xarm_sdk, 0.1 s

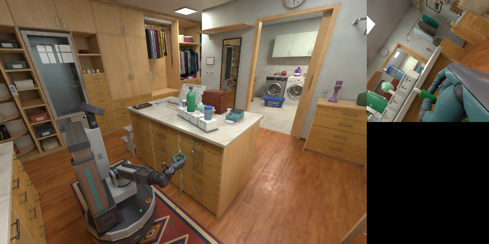R 372 -458 853, 58 78 21, 80 -60 -1, 0, tips 18 37 104, 19 60 103, 7 32 70, -8 29 64, -17 31 56. Base. Camera -150 -1196 1475, 56 73 -39, 79 -62 -3
arm.set_servo_cartesian([372.1, -458.0, 853.1, -1.7, -77.8, -124.9])
arm.set_gripper_position(0)
arm.move_thumb(18.2, 37.4, 103.5)
arm.move_index(18.9, 59.5, 102.9)
arm.move_middle(6.8, 32.0, 69.5)
arm.move_ring(-7.6, 28.9, 63.8)
arm.move_little(-17.0, 31.0, 56.1)
base.move(0.0, 0.0, 0.0)

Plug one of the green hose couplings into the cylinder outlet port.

arm.set_servo_cartesian([372.0, -459.2, 906.6, -1.1, -77.4, -125.5])
arm.move_thumb(22.1, 63.3, 82.5)
arm.move_index(24.3, 37.2, 85.4)
arm.move_middle(6.7, 31.6, 69.7)
arm.move_ring(-7.8, 29.1, 62.5)
arm.move_little(-15.9, 31.0, 57.3)
